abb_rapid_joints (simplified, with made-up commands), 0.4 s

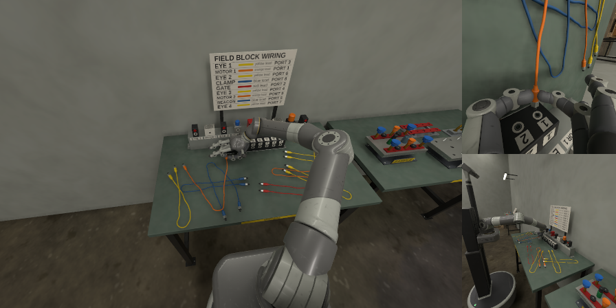R joints 42 75 60 79 -41 58 -100, 717 81 38, 5 61 -79, 0 79 62, 5, tips 0 -22 158, 30 96 176, 0 7 162, -30 95 176. Torso joints 796. Base. Head -8 47. Camera 19 146 815, 67 -9 -73, -14 -99 0
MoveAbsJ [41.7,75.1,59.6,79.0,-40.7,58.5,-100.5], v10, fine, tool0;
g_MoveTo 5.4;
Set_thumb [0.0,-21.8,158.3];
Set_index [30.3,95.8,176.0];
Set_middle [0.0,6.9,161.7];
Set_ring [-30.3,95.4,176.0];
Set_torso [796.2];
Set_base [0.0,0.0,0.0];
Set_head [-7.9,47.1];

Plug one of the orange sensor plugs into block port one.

MoveAbsJ [41.7,75.0,59.6,79.1,-40.8,58.3,-100.3], v10, fine, tool0;
g_MoveTo 0.0;
Set_thumb [0.0,-6.4,149.8];
Set_index [30.3,96.4,175.8];
Set_middle [0.0,-18.1,142.7];
Set_ring [-30.3,95.3,176.1];
